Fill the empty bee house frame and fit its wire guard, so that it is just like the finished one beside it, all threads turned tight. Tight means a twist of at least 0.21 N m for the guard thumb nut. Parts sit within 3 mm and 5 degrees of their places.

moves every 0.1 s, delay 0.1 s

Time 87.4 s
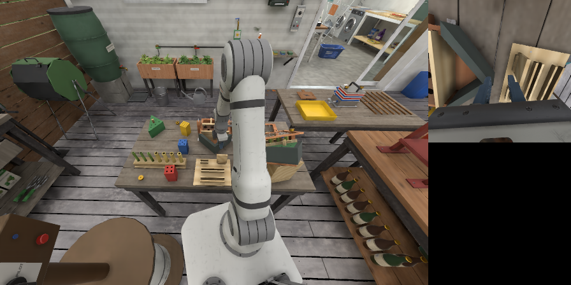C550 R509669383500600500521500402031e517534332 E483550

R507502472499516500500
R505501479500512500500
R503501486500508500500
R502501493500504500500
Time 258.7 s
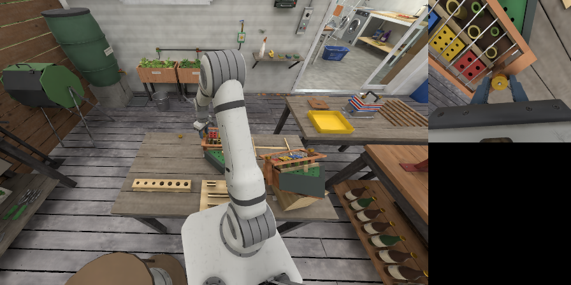C550 R484664401500600500441500419037e505541337 E483550

R500487500
R498480501500499500500
R495476502500497500506
R487485507500494500500
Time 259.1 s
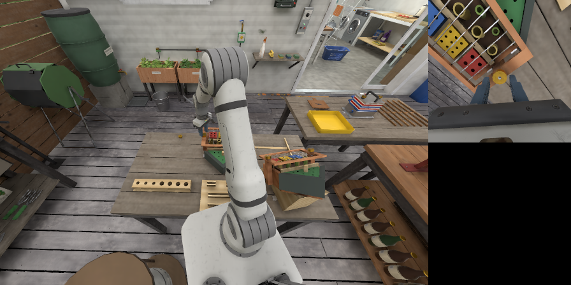C550 R484658401500600500442500419037e505539335 E483550

R479499512500491500500
R471516516500488500500
R467525520500485500500
R464529521500484500500
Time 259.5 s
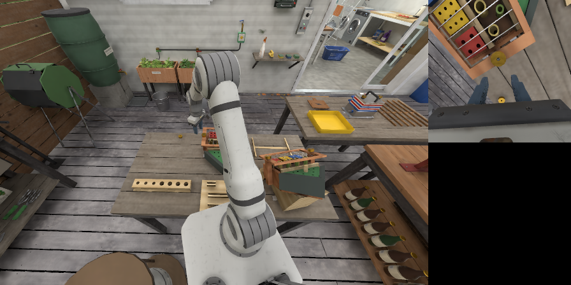C550 R474659407501600500455500411043e501542337 E483550

R463530521500484500500
R463530521500484500500
R463529521500484501500
R463529521500484501500
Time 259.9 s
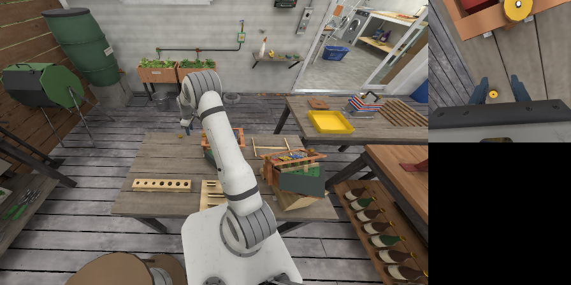C550 R458672416501600500477500403043e491556347 E483550

R464529521501484500500
R465528520501484500500
R468526519500485501500
R476520514500489501500
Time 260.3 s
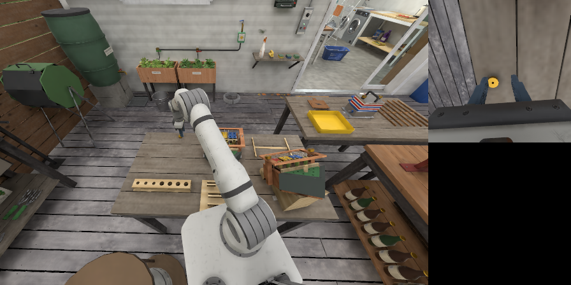C550 R443684424501600500501500400043e482575354 E483550

R484513509501493500500
R491505505
R497501502500499501500
hold
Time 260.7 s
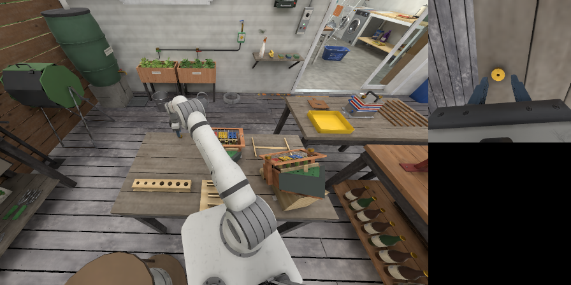C550 R437689428501600500510500400043e478587357 E483550

R501500500500500500500
hold
hold
R500502500500498500500
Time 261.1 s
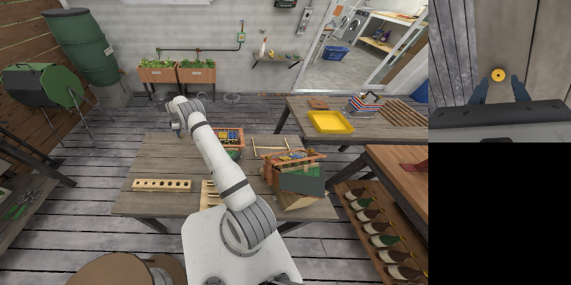C550 R437689428501600500510500400043e478587357 E483550

R500505500500496500500
R500509501500494500500
R501513502501493500500
R501515501500494500500
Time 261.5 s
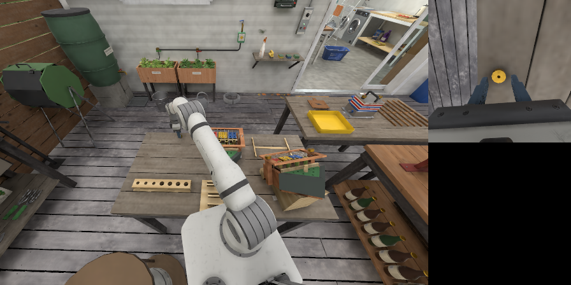C550 R437692429501600500516500401043e477589358 E483550

R501515500500497500500
R500510500
hold
hold
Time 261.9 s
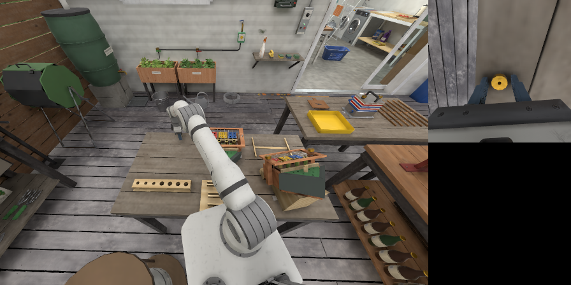C550 R437697429501600500520500402043e477593359 E483550

R500499500500500500480
hold
hold
hold
hold
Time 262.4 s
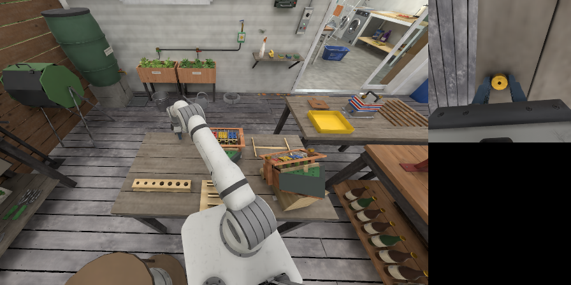C550 R437697429501600500520500402029e477593359 E483550

hold
R500500499500500500493
R500500499500500500504
hold
R500500500
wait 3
R501492500
R502483499500499500500
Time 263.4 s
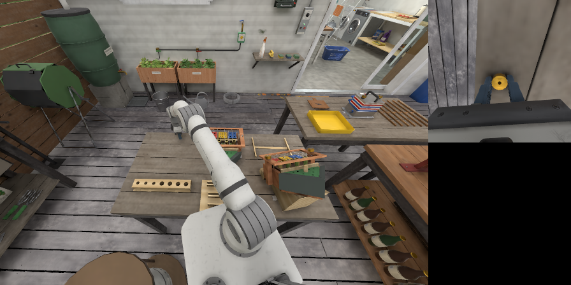C550 R437697429501600500520500402028e477593359 E483550

R509470497500496500500
R518461495500493500500
R530459492500490500500
R539463489500487500500
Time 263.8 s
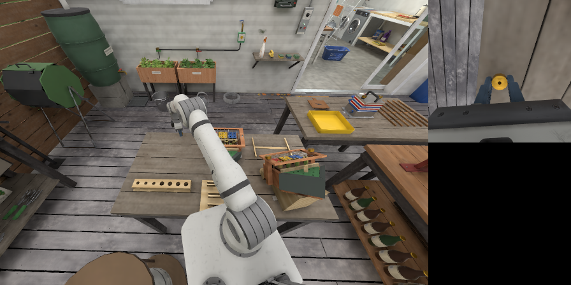C550 R441686428501600500526500403028e480582356 E483550

R543465488499485500500
R543466488499484500500
R543467488500484500500
R545468488500484499500
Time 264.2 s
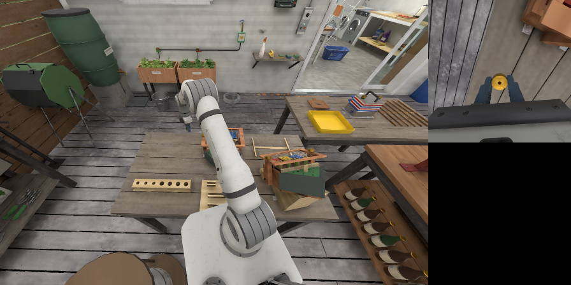C550 R458671423500600500545500411028e490563351 E483550

R547471487500483499500
R549476486499482499500
R550483486499482500500
R552489486500481500500
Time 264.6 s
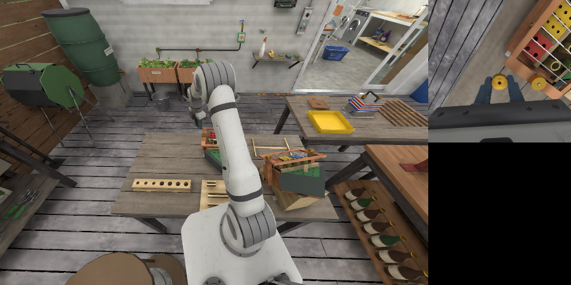C550 R478659417500600500566500425028e502548345 E483550

R552492486500481500500
R553492485500481499500
R553492485500481499500
R553493485500481499500
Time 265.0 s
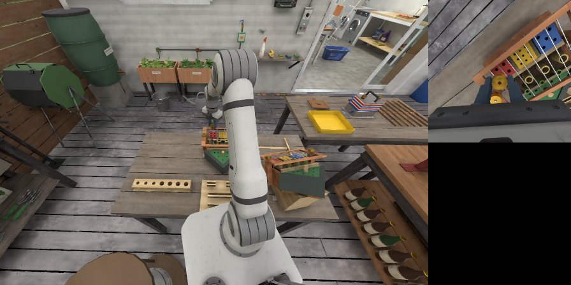C550 R500655411500600501584500446028e513540339 E483550

R552493486500481500500
R552493486500481500500
R552493485500480499500
R551494485500481499500
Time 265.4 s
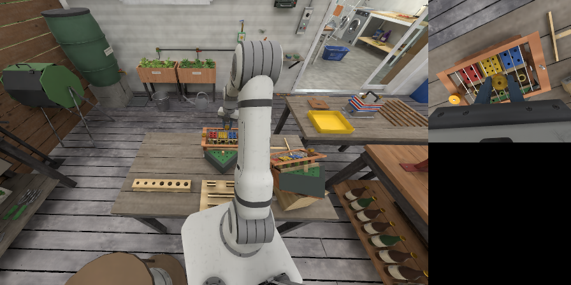C550 R522652405499600501596501471028e524535333 E483550

R544501488500484499500
R535510491499487499500
R520516495499492499500
R508517498500497500500
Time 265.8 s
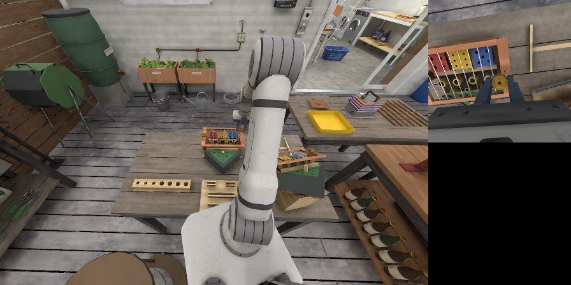C550 R541653400500600500600500495028e532533331 E483550

R502511499
hold
hold
hold
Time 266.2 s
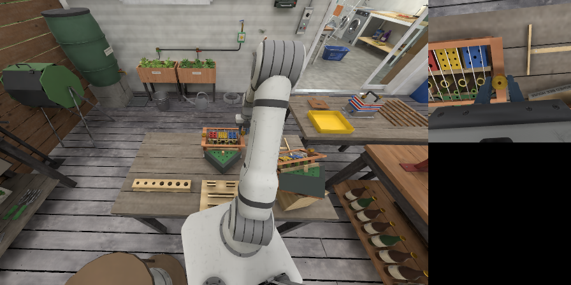C550 R543658399500600500600500498028e534535333 E483550

hold
R500500500
R500501500501500499500
R500503500
R499504500
R500505500
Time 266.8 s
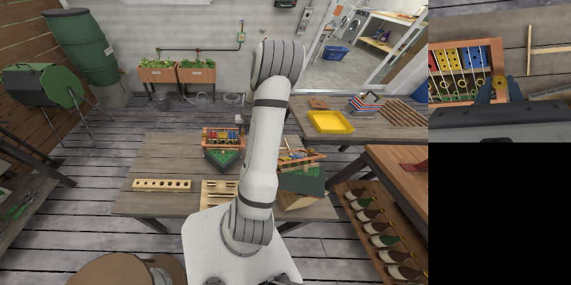C550 R543658399501600501600499498028e534535333 E483550

R500505500
R500504500
R500504500
R500504500
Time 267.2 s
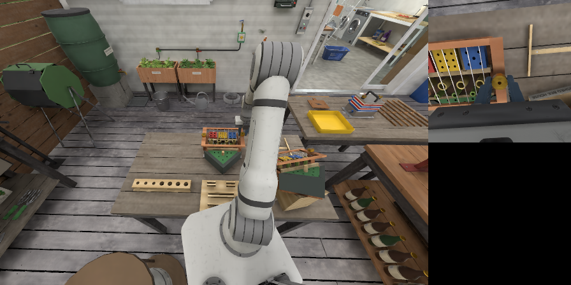C550 R543661399501600501600499498028e534536334 E483550

R500505500
R500504499
R500504499500500500504
R500503499
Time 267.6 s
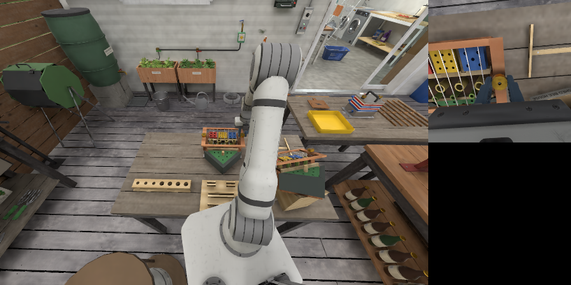C550 R543663399501600501600499498028e534537335 E483550

R500500500500500500500
hold
hold
hold
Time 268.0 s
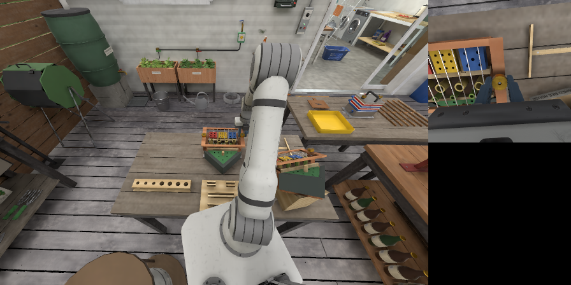C550 R543663399501600501600499498028e534537335 E483550

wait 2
R500500499500503500507
R500500499500521500500
R500500499500540501500
R500500499500550501500
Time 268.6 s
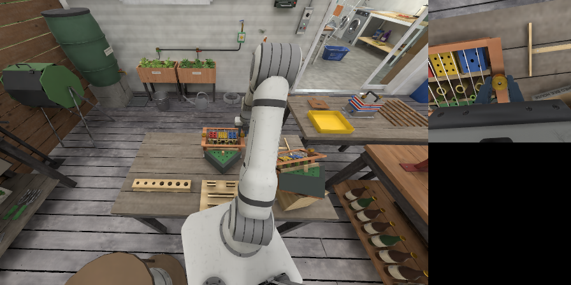C550 R543663399501600501599499486028e534536335 E483550

R500500499501551501500
R500500499501551501500
R499500499501552501500
R499500500500552501500
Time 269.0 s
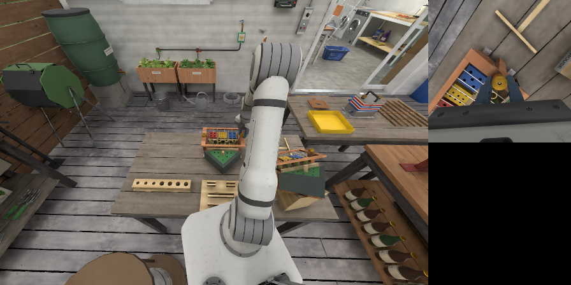C550 R543663399501600502564500423028e534536335 E483550

R499500500500552502500
R499500500501552502500
R499500500501552501500
R499500500501552501500
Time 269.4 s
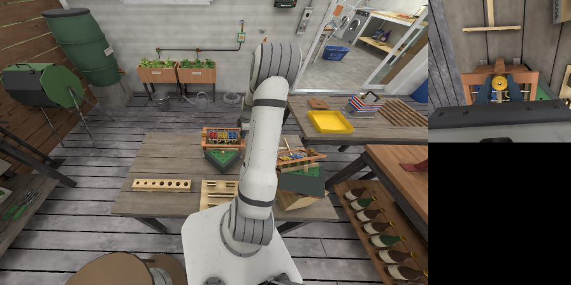C550 R543663399501600501494501400028e534537335 E483550

R499500500501551501500
R499500500501551501500
R499500501501552501500
R499500501501552501500
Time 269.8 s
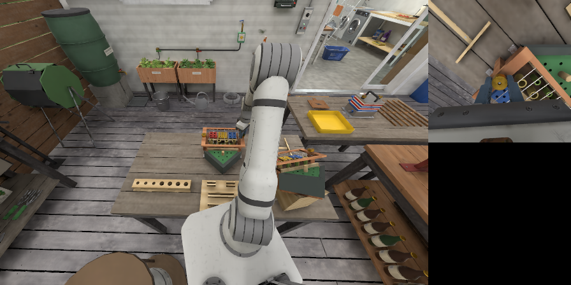C550 R543663399501600501427501431028e534537335 E483550

R500500501501548501500
R500500501500531501500
R500500501500512500500
hold
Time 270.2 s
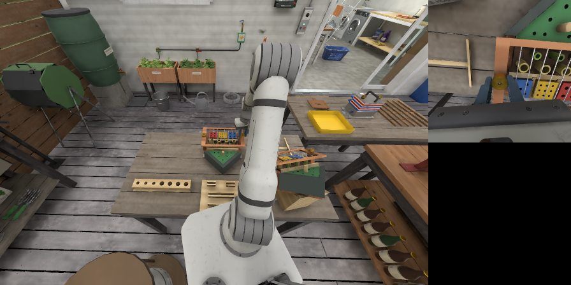C550 R543663399501600501401501488028e534537335 E483550

hold
R500500501500477500510
R500500501500453499500
R500500501500443499500
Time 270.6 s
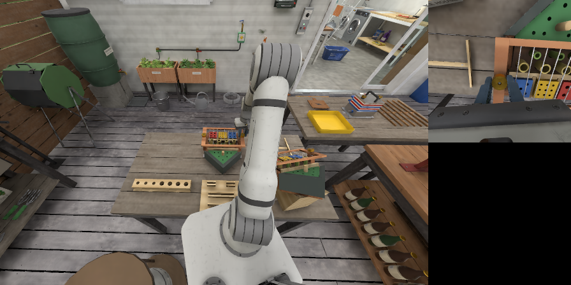C550 R543663399501600501402501479028e534537336 E483550

R500500500500442499500
R500499499500443499500
R500499500500443499500
R500500500499443499500
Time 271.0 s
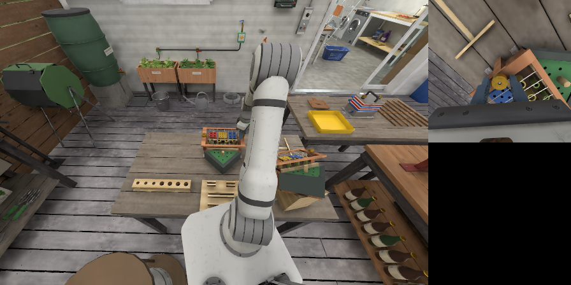C550 R543663399501600502450502413038e534536335 E483550

R500500500499443499500
R500500500499443499500
R500500500500443499500
R500500500500443500500
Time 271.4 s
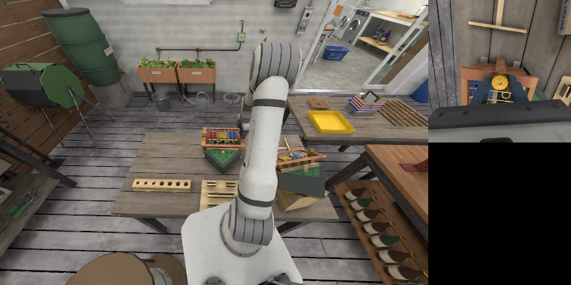C550 R543663399501600501530501405038e534537335 E483550

R500500500499443500500
R500499500499443499500
R500500500500443499500
R500500499500443499500
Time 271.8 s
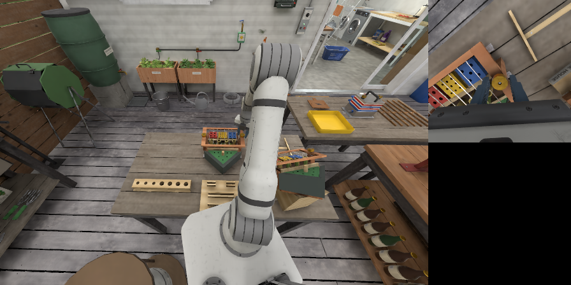C550 R543663399501600501591500459038e534537335 E483550

R501500499500443499500
R500499500500443499500
R500499500499443499500
R500500500499443499500
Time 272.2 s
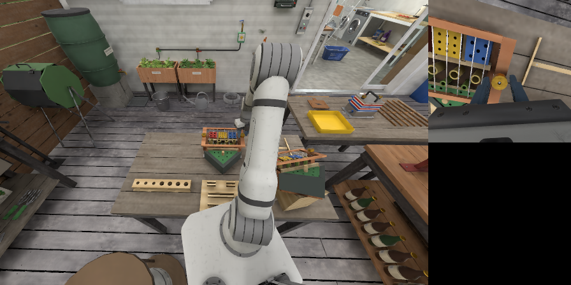C550 R543663399501600502592499540038e534536335 E483550

R500500500500443499500
R500500500500443499500
R500500500500443499500
R500500500500443499500
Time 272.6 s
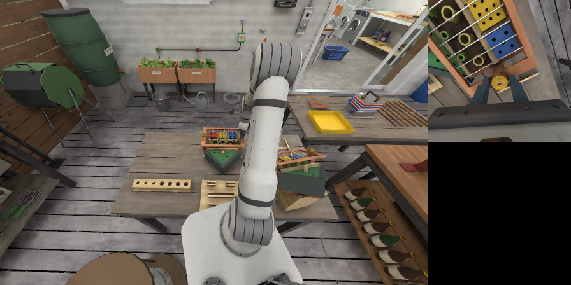C550 R543663399501600501532498595038e534537335 E483550

R500500500500443499500
R500499500500443499500
R500500500499443499500
R500500500499443499500
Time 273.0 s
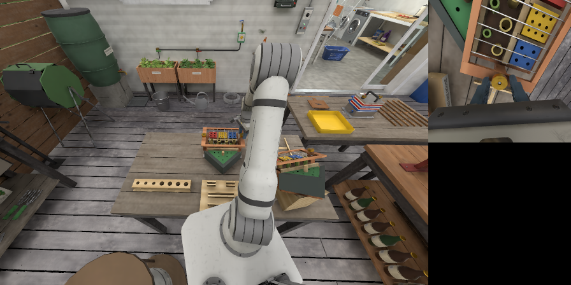C550 R543663399501600502452499587038e534537335 E483550

R500500500500450499488
R500499500500489500500
R500500499500531501500
R500500500501553501500
